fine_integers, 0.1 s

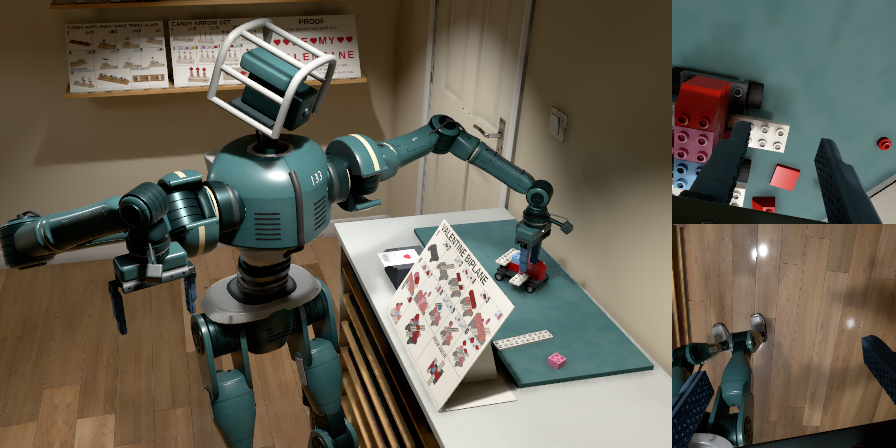R 330 -380 417, 0 0 -100, -2 -100 0, 110. L 192 695 125, 0 0 -100, 26 -97 0, 48. Base. Camera 1366 -686 1136, -75 48 -46, 53 85 1
33046,-38023,41682,-31408,270,-25,11000,19235,69546,12461,31125,4130,-47,4842,0,0,0

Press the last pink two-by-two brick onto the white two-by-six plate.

33051,-38036,41671,-31402,272,-25,11000,23807,66914,11450,31185,3739,16,4842,-1,-7,0
